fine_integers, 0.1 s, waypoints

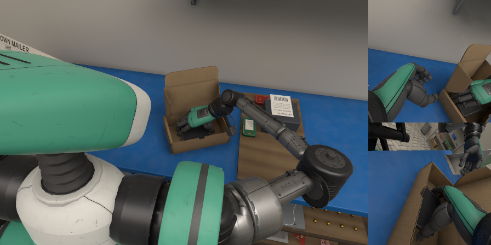R 495 -147 812, 21 7 -98, -27 96 1, 96, tips 13 -17 121, 21 114 120, 4 112 122, -13 111 120, -28 103 103. L 477 44 921, 29 -72 -63, -95 -30 -9, 39, tips 15 -19 124, 21 -74 125, 3 -74 125, -13 -75 122, -27 -76 109. Base. Camera -81 -216 1513, 65 13 -74, 20 -98 0
49463,-14723,81237,-3986,28971,636,9600,1339,-1666,12127,2099,11382,12047,357,11181,12154,-1301,11101,12008,-2783,10289,10304,47667,4357,92064,19827,-15251,10183,3928,1486,-1945,12427,2074,-7392,12523,347,-7355,12509,-1255,-7450,12158,-2745,-7630,10918,0,0,0

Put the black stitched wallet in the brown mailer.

49481,-14735,81127,-3850,28988,707,9600,1448,-2356,11732,2096,11799,11686,359,11812,11748,-1298,11622,11619,-2793,11009,9803,47567,4419,92071,19369,-16532,9855,3917,1508,-2018,12425,2109,-7412,12518,350,-7363,12505,-1252,-7441,12154,-2744,-7649,10917,-5,-1,-1
